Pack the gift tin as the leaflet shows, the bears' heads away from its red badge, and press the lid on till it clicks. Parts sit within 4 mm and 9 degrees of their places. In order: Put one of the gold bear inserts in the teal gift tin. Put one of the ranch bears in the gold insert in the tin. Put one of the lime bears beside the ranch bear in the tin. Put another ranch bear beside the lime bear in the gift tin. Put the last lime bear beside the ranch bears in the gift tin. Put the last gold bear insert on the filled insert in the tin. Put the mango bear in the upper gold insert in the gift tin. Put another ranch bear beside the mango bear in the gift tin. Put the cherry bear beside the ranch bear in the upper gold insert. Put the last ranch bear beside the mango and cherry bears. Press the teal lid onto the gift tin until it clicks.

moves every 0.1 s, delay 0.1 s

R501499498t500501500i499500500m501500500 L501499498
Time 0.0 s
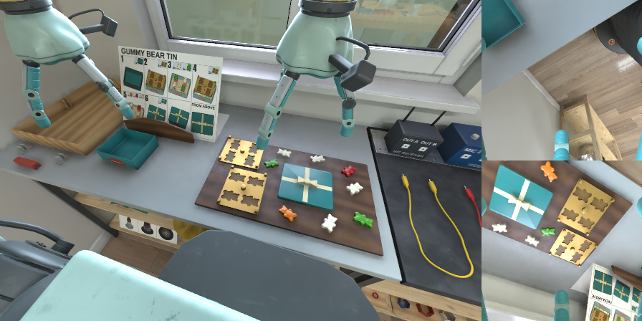C549 R521548321500600500405500531142t500418647i571541647m429541647e584506295 L424550337500600500595500469142t500582647i571459647m429459647e381492281 E518549

R500502499t500509500i492496500m508496500 L498503496500499500500
R498508499t500512500i490494500m510494500 L495511491500497500500
R495515500t500511500i491494500m509494500 L489522485500494500500
R493521501t500507499i491495499m509495499 L485532479500492500500
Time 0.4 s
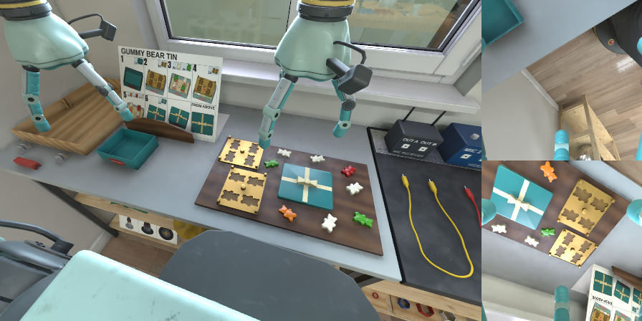C549 R520550321500600500405500531124t500430647i561535647m439535647e583508296 L422554335500600500596500472142t500582647i571459647m429459647e378495279 E518549

R492524502t500506500i491495500m509495500 L483538475500491500500
R491526503t500505500i491495500m509495500 L483541473500490500500
R491525503t500506500i490494500m510494500 L485542472500490501500
R490525503t500507500i490494500m510494500 L486542472500490501500
